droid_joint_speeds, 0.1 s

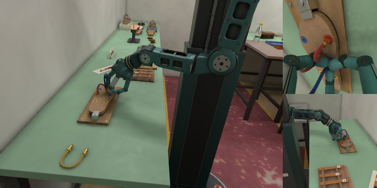R joints 109 -3 94 -7 -32 -145, -27 -421 42, 13 -45 -88, 67 70 -26, 4, tips 0 -11 137, 5 3 133, -12 7 138. Torso joints 764. Base. Camera 757 -250 458, -89 -4 -46, -8 100 6

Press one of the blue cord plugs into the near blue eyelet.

[-0.10, 0.03, 0.05, -0.33, -0.20, 0.36, 0.83, 0.000, -0.047, 0.011, 0.047, 0.031, 0.009, -0.044, 0.030, 0.013, 0.001, 0.000, 0.000, 0.00]
